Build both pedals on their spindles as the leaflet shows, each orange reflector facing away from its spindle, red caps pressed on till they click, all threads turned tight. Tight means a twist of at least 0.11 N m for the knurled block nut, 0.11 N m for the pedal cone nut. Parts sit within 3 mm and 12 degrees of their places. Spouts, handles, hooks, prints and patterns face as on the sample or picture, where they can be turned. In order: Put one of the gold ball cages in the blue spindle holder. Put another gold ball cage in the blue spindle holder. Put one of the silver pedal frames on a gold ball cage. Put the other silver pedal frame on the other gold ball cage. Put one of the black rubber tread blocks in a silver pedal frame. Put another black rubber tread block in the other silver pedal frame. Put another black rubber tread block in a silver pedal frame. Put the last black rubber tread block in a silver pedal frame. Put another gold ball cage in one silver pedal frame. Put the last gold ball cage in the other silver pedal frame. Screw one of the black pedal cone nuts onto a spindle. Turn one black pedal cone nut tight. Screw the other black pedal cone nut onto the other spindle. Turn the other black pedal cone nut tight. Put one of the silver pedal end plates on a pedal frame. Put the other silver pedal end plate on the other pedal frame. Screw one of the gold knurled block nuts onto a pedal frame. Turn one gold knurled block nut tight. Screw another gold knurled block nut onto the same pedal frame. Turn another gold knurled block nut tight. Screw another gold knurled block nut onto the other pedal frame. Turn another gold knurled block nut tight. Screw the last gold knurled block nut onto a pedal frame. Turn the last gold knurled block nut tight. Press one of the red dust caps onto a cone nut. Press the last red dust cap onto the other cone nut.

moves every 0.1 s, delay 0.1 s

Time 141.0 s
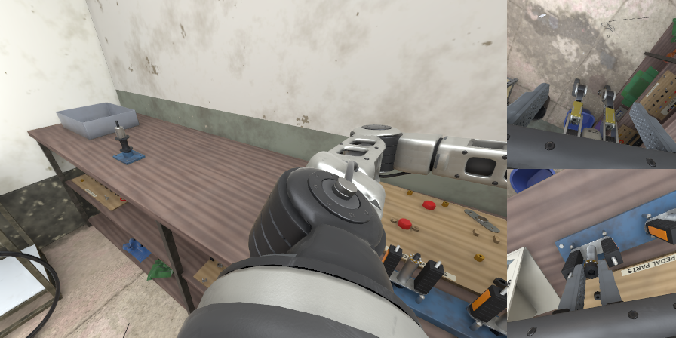C531 R609585291500600500442500582018e559542340 L393528229500600500527500596110e428485167 E426532

R501500501500554500500
R501500501500554500500
R501500501500550500510
R501500501500531500508
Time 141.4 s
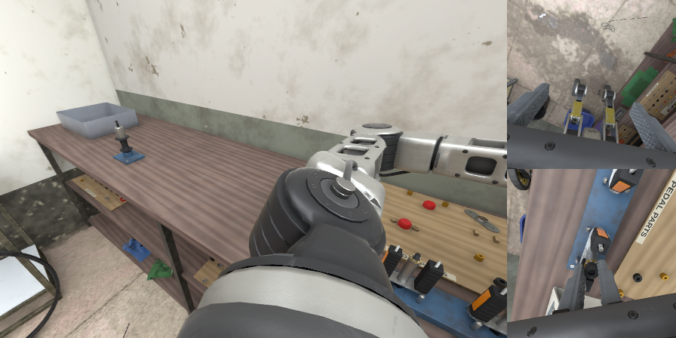C531 R609585291500600500511500599018e558542340 L393528229500600500527500596110e428485167 E426532

hold
R500500499
R500500499500496499500
R500500500500478499500
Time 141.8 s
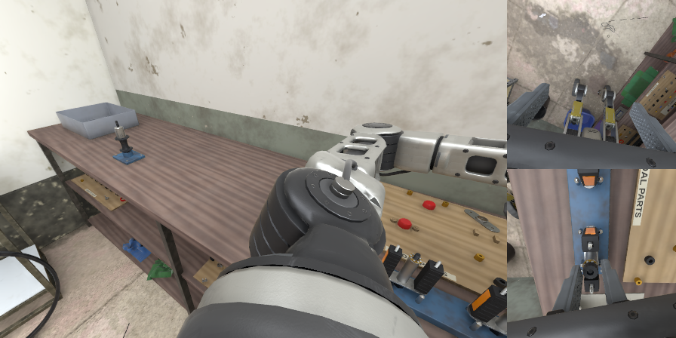C531 R609585291500600500537500593026e558541340 L393527229500600500527500596110e428484167 E426532

R500500500500457500500
R500500500500447500500
R500500500500446500500
R500500500500446500500e501504499
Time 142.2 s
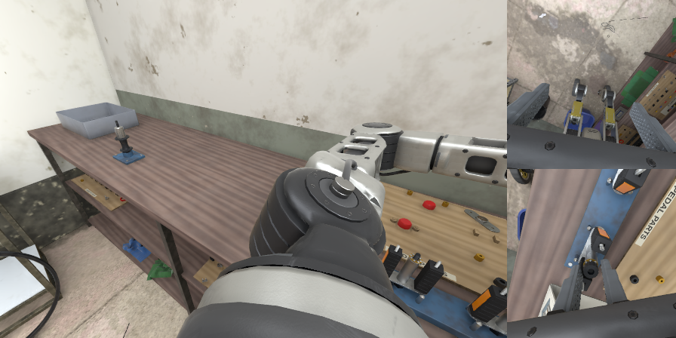C531 R609585291500600500473500596026e558541341 L394527229500600500527500596110e428484167 E426532

R500500500500446500500
R500500500500446500500
R500500500500446500500
R500500500500446500500
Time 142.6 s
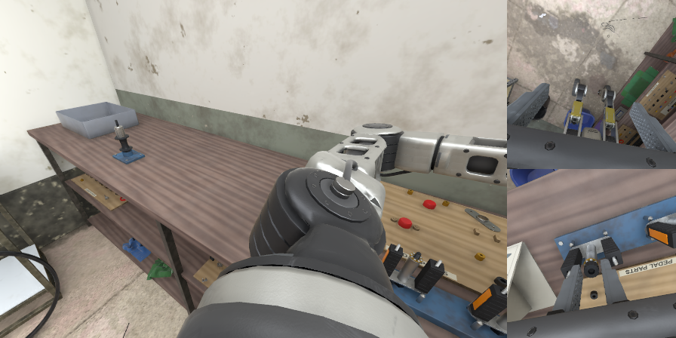C531 R609584291500600501411500546026e559542340 L394527229500600500527500596110e428484167 E426532

R500500500500446500500
R500500500500446500500
R500500500500446499500
R500500500500446499500
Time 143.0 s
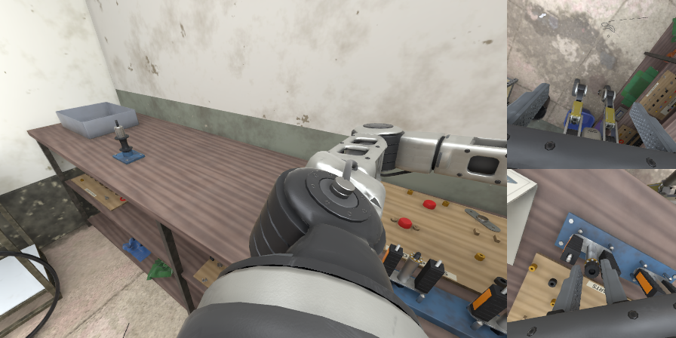C531 R609584291500600501406500466026e559542340 L394527229500600500527500596110e428484167 E426532

R500500500500446500500
R500500500500446500500
R500500500500446499500
R500500500500446499500e499505500
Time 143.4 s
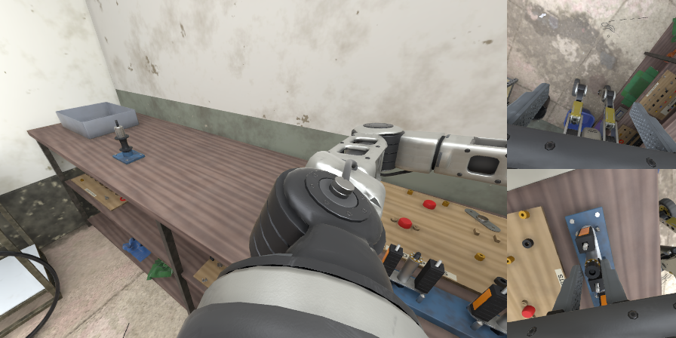C531 R609584291500600501452500412026e559541340 L394527229500600500527500596110e428484167 E426532

R500500500500446500500
R499501500500446500500
R500500500500446500500
R500500500500446500500
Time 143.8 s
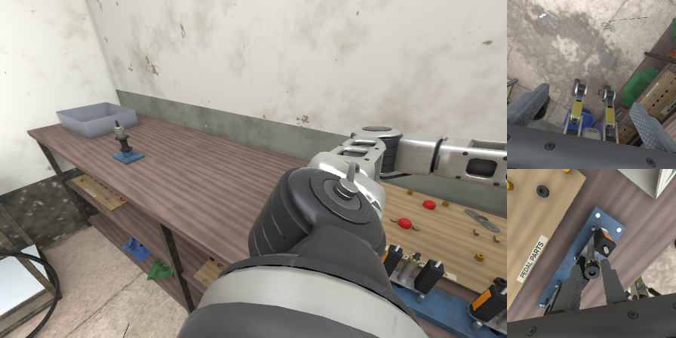C531 R609585291500600501532501405026e559543340 L394527229500600500527500596110e428484167 E426532

R500500499500446500500
R500500499500446499500
R500500500500446499500
R500500501500446500500
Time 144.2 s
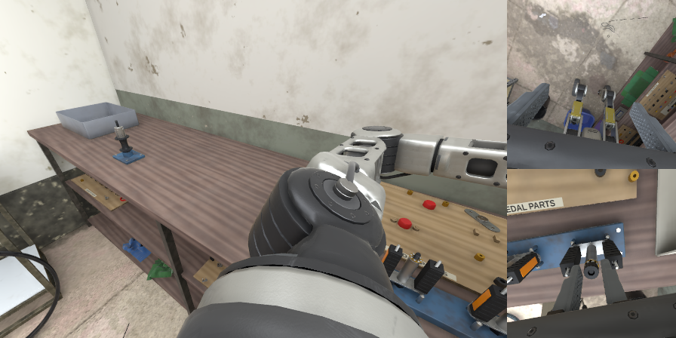C531 R609585291500600500591500459026e559543340 L393527229500600500527500596110e428484167 E426532

R500500500500450500500
R500500500500469500500
hold
hold
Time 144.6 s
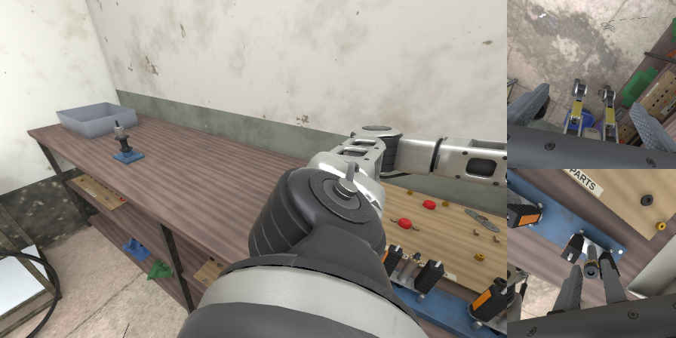C531 R609585291500600501597500525026e559543340 L393527229500600500527500596110e428484167 E426532

R500500500500500500485
hold
hold
hold
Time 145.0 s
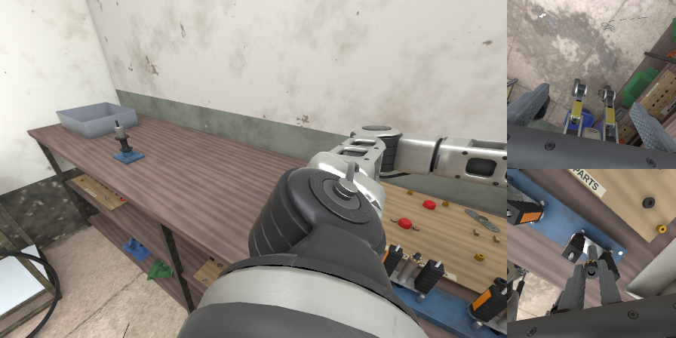C531 R609585291500600500596500526018e559543340 L394527229500600500527500596110e428484167 E426532

hold
R501500500500500500490
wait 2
R501500500500523500500
R501500500500546500500
R500500500500554500500
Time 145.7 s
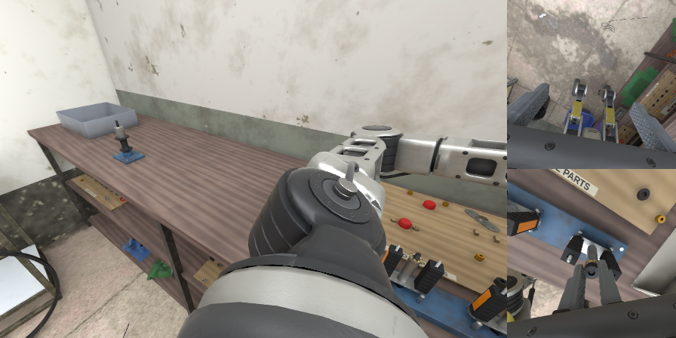C531 R609585291500600500600500503018e559543340 L394527229500600500527500596110e428484167 E426532

R500500500500555500500
R500500500500554500500
R500500500500554500500e501502499
R500500500500554501500
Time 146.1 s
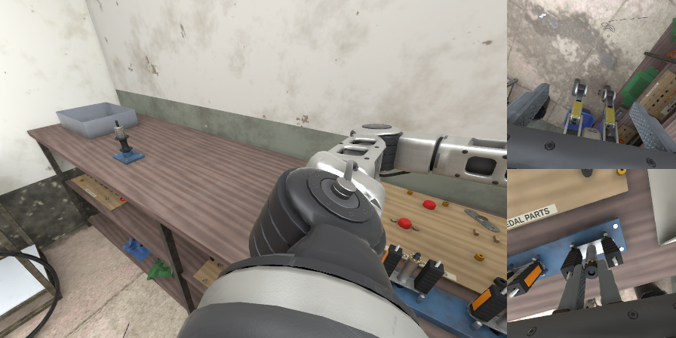C531 R609585291500600500570500429018e558542340 L393527229500600500527500596110e428484167 E426532

R500500500500554501500
R500500500500554500500
R500500500500554500500
R500500501500554500500
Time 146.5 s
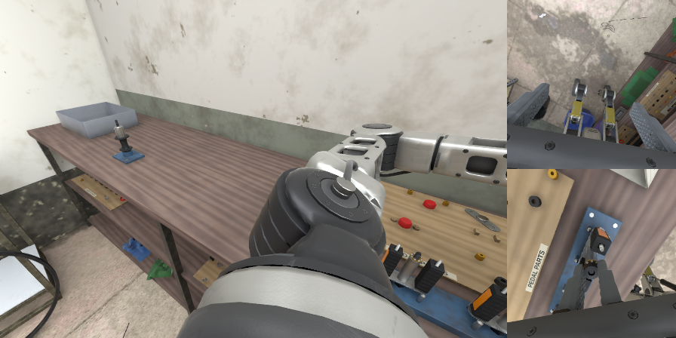C531 R609584291500600500495500400018e558542340 L394527229500600500527500596110e428484167 E426532

R500500501500554500500
R500500501501554500500
R500500501501554500500
R500500501500554500500
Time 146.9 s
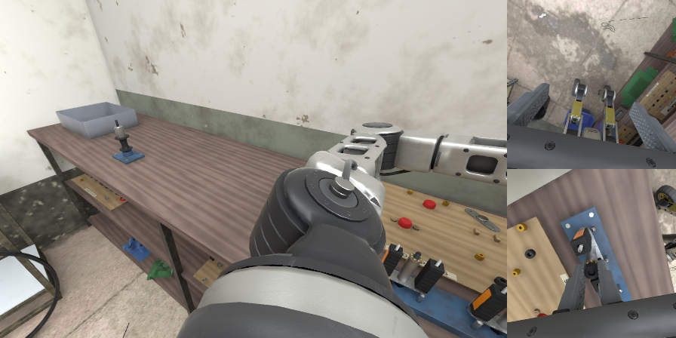C531 R609584291500600500417500444018e558541340 L394527229500600500527500596110e428484167 E426532

R500500501500554500500
R500500501501554500500e501502499
R500500501501554500500
R500500501500554500500
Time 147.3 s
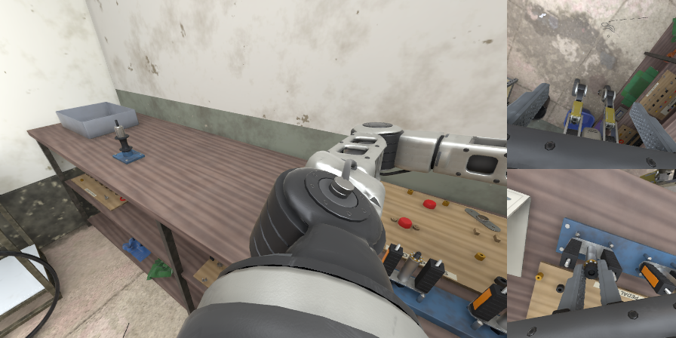C531 R609584291500600500401500513018e558541340 L393527229500600500527500596110e428484167 E426532

R501500501500554500500
R501500501501554500500
R501500501501554500500
R501500501500554500500
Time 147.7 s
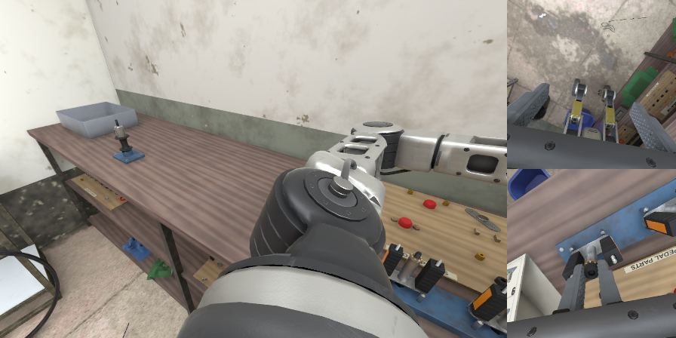C531 R609584291500600500451500587018e559541341 L394526229500600500527500596110e428484167 E426532

R501500501500554500500
R501500501501554500500
R501500501500550500510
R501500500500531500508
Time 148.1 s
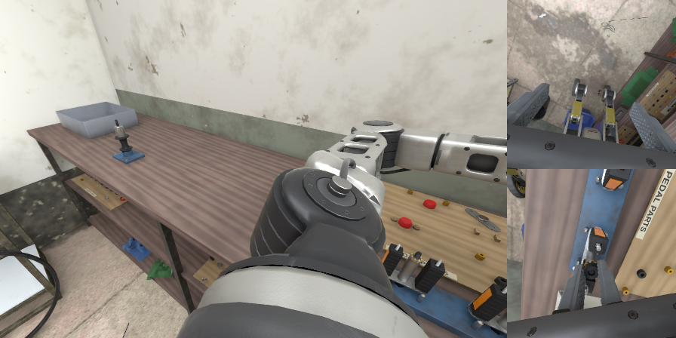C531 R609584291500600500528500596020e558540341 L394526229500600500527500596110e428484167 E426532

hold
R500500500501502500500
R500500500500497500500
R500500500500477500500
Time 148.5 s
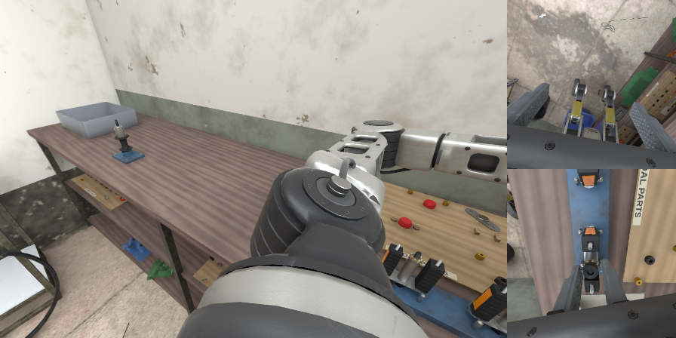C531 R609584291500600501537500593026e558540340 L393526229500600500527500596110e428484167 E426532

R500500500500456500500
R500500500500448499500e499505500
R500500500500446499500
R500501500500446500500
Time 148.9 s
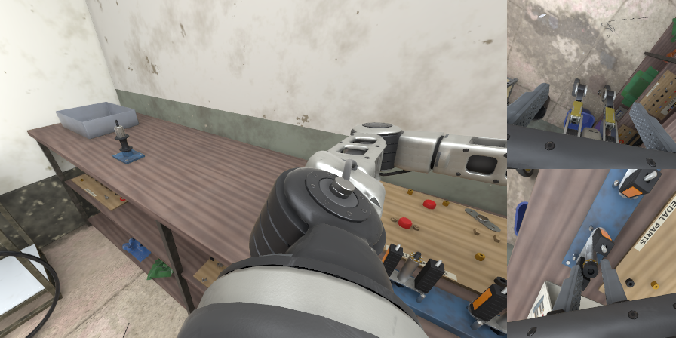C531 R609584291500600500464500593026e558542340 L393527229500600500527500596110e428484167 E426532

R500500500500446500500
R500500500500446500500
R500500500500446500500
R500500500500446500500
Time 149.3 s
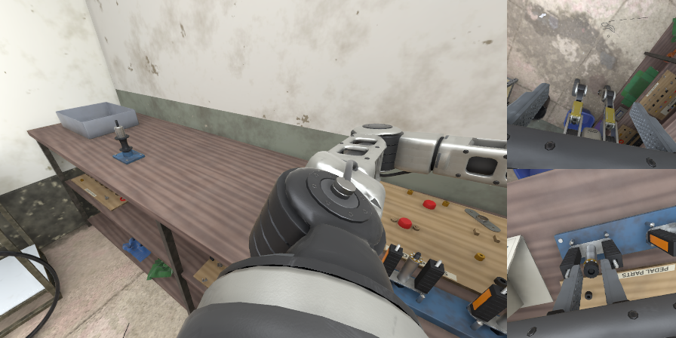C531 R609585291500600501411500546026e558542340 L393527229500600500527500596110e428484167 E426532

R500500500500446500500
R500500500500446499500
R500500500500446499500
R500499500500446500500
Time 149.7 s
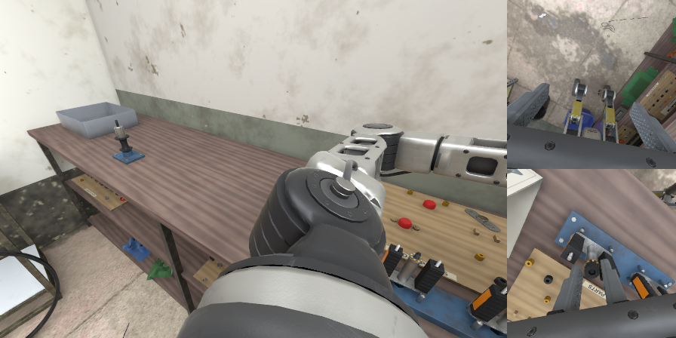C531 R609585291500600501410500457026e558542340 L393527229500600500527500596110e428484167 E426532

R500499500500446500500
R500500500500446499500
R500500500500446499500
R500500500500446500500
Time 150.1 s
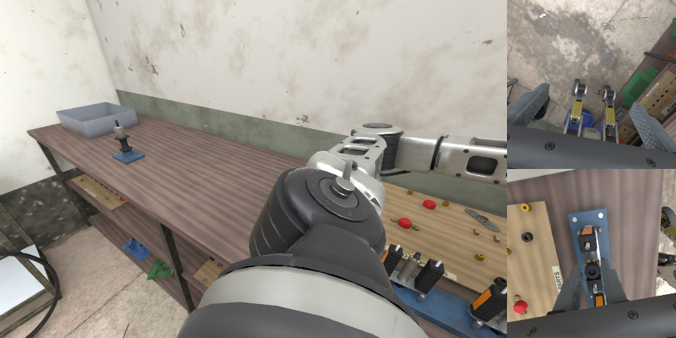C531 R609584291500600501461501408026e558542340 L393527229500600500527500596110e428484167 E426532

R500500500500446500500e501503499
R500500500500446500500
R500500500500446500500
R500500500500446499500
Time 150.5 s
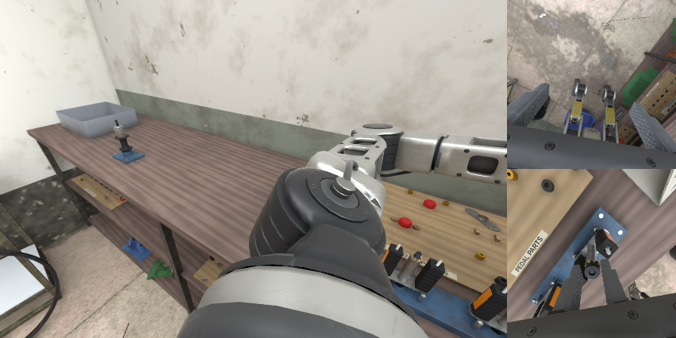C531 R609584291500600500550501414026e559542340 L394526229500600500527500596110e428484167 E426532

R500500500500446499500
R500500500500446500500
R500500500500446500500
R500500500500446500500
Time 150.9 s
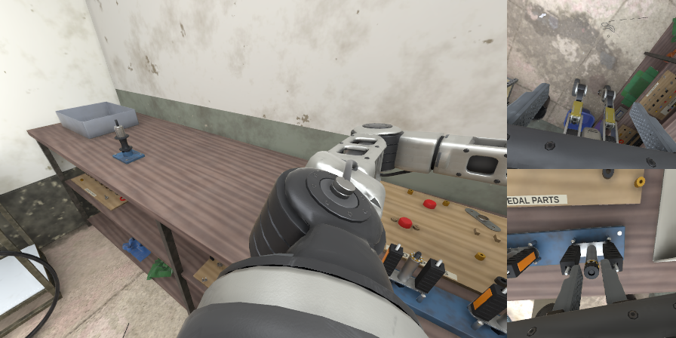C531 R609584291500600500598500478026e559542340 L394526229500600500527500596110e428484167 E426532

R500500500500450500500e500505499
R500500500500469500500
R500501500500489500500
hold
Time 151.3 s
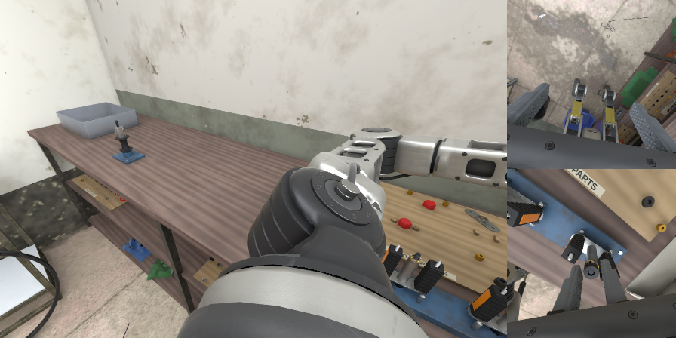C531 R609585291500600500597500526026e559544340 L394527229500600500527500596110e428484167 E426532

R500500500500500500485
hold
hold
hold
